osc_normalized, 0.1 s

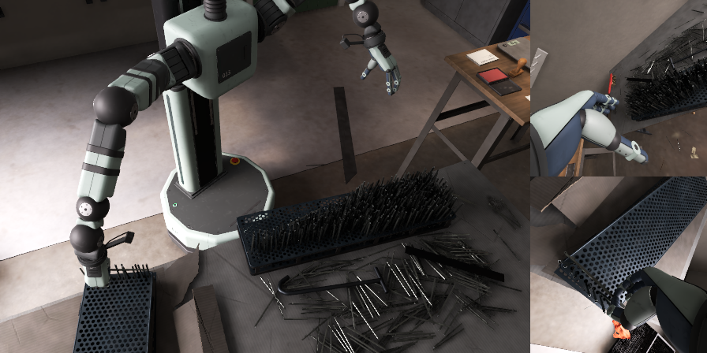R 294 -636 150, -49 34 -81, 55 -60 -58, 0, tips 15 32 90, 16 44 92, 6 37 56, -8 35 50. L 504 220 409, 0 0 -100, -100 0 0, 81, tips 13 10 103, 18 -89 104, 3 -89 105, -11 -90 102. Base. Camera 924 -764 1161, -42 49 -76, 73 68 4

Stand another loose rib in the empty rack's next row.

[0.036, -0.032, 0.010, 0.000, 0.000, 0.000, 1.00, 0.000, 0.000, 0.000, 0.000, 0.000, 0.000, 0.000, 0.000, 0.000, 0.000, 0.000, 0.000, 0.000, 0.000, 0.000, 0.000, 0.000, 0.000, -1.00, 0.000, 0.000, 0.000, 0.000, 0.000, 0.000, 0.000, 0.000, 0.000, 0.000, 0.000, 0.000, 0.000, 0.000, 0.000]
